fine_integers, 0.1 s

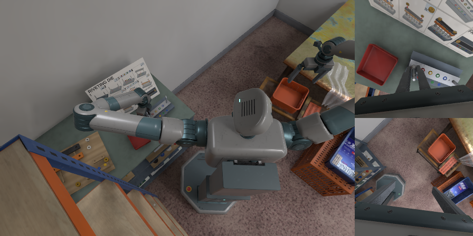R 452 -414 313, 0 0 -100, 0 -100 0, 128. L 324 501 70, 0 0 -100, 97 -26 0, 20. Base. Camera -232 246 1253, 42 4 -91, 4 -100 -3
45189,-41431,31349,-31408,12,24,12800,32411,50055,6981,24907,19128,-75,2038,0,0,0

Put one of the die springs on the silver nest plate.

45191,-41428,31366,-31405,12,36,12800,32404,50000,6890,24911,19131,-82,3438,-2,-2,2
